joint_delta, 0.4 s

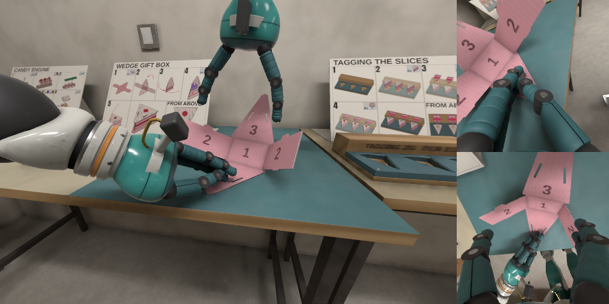R joints 127 64 -92 114 -80 72 17, 480 -100 136, 16 8 -98, -50 -85 -15, 126, tips 0 -75 145, 12 74 146, -12 74 147. L joints 69 55 -66 127 -134 33 -108, 404 -53 14, 22 -82 -53, -86 9 -50, 0, tips 0 -25 139, 12 -24 157, -12 -23 157. Torso joints 412. Base. Head -12 22. Camera 190 -19 159, 91 -19 -37, -21 -98 0

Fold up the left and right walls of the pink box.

R516547472625307472707500i500500500m500500500 L503500500500503504501500t500494494i500505500m500505500 T499 E500500
